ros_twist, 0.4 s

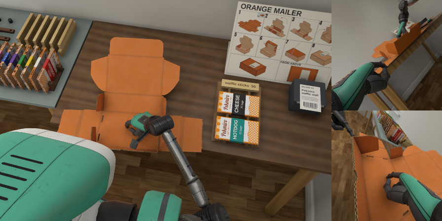R 465 -39 770, -1 0 -100, 59 81 0, 0, tips 33 78 95, 29 110 121, 6 41 64, -10 37 58, -22 37 55. L 311 243 736, 54 -23 -81, -73 34 -59, 0, tips 33 -78 94, 29 -110 121, 5 -40 64, -10 -38 59, -22 -37 54. Base. Camera -77 -252 1890, 51 11 -85, 20 -98 -1

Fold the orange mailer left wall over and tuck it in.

right_twist: {linear: {x: 0.000, y: 0.000, z: 0.000}, angular: {x: 0.00, y: 0.00, z: 0.00}}
right_gripper: {position: 0.000}
right_thumb: {thumb_x: 0.000, thumb_y: 0.000, thumb_z: 0.000}
right_index: {index_x: 0.000, index_y: -0.002, index_z: 0.003}
right_middle: {middle_x: 0.000, middle_y: 0.000, middle_z: 0.000}
right_ring: {ring_x: 0.000, ring_y: 0.000, ring_z: 0.000}
right_little: {little_x: 0.000, little_y: 0.000, little_z: 0.000}
left_twist: {linear: {x: 0.050, y: -0.005, z: -0.137}, angular: {x: -0.13, y: -0.31, z: 0.18}}
left_gripper: {position: 0.000}
left_thumb: {thumb_x: 0.000, thumb_y: 0.000, thumb_z: 0.000}
left_index: {index_x: 0.000, index_y: 0.000, index_z: 0.000}
left_middle: {middle_x: 0.000, middle_y: 0.000, middle_z: 0.000}
left_ring: {ring_x: 0.000, ring_y: 0.000, ring_z: 0.000}
left_little: {little_x: 0.000, little_y: 0.000, little_z: 0.000}
cmd_vel: {linear: {x: 0.000, y: 0.000}, angular: {z: 0.000}}
